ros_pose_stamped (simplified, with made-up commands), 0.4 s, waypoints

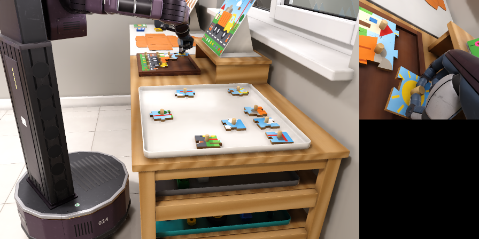R 542 -175 801, -1 0 -100, 89 45 -1, 3, tips 15 27 90, 16 48 91, 6 38 54, -8 35 48, -18 34 44. Base. Camera -492 -1239 1161, 63 65 -43, 73 -69 2
pose: {position: {x: 0.5418, y: -0.1752, z: 0.8014}, orientation: {x: -0.525, y: -0.851, z: 0.001, w: 0.007}}
gripper: {position: 0.0031}
thumb: {thumb_x: 0.0148, thumb_y: 0.0270, thumb_z: 0.0903}
index: {index_x: 0.0156, index_y: 0.0476, index_z: 0.0912}
middle: {middle_x: 0.0055, middle_y: 0.0379, middle_z: 0.0540}
ring: {ring_x: -0.0080, ring_y: 0.0352, ring_z: 0.0482}
little: {little_x: -0.0180, little_y: 0.0345, little_z: 0.0436}
base: {forward: 0.0000, left: 0.0000, turn_left: 0.000}

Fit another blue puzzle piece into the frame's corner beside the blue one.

pose: {position: {x: 0.6056, y: -0.0973, z: 0.7997}, orientation: {x: -0.418, y: -0.908, z: -0.001, w: 0.003}}
gripper: {position: 0.0000}
thumb: {thumb_x: 0.0146, thumb_y: 0.0306, thumb_z: 0.0888}
index: {index_x: 0.0162, index_y: 0.0449, index_z: 0.0898}
middle: {middle_x: 0.0055, middle_y: 0.0374, middle_z: 0.0546}
ring: {ring_x: -0.0081, ring_y: 0.0348, ring_z: 0.0484}
little: {little_x: -0.0178, little_y: 0.0345, little_z: 0.0435}
base: {forward: -0.0001, left: -0.0001, turn_left: 0.000}
